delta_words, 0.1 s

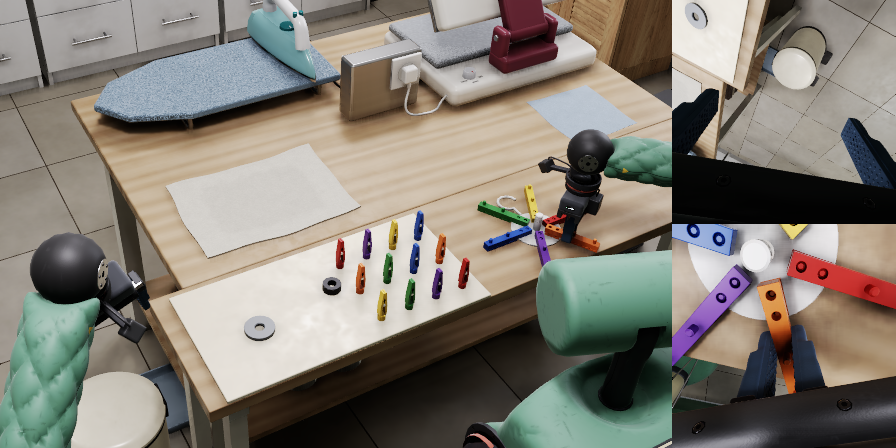R 520 1190 1382, 0 100 -1, 51 0 86, 15. L -298 919 846, 0 91 41, -77 26 -58, 110. Base. Camera 1214, 2 65 76, 100 -3 0

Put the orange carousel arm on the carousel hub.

R down 6 close 15 L right 0 B500500500
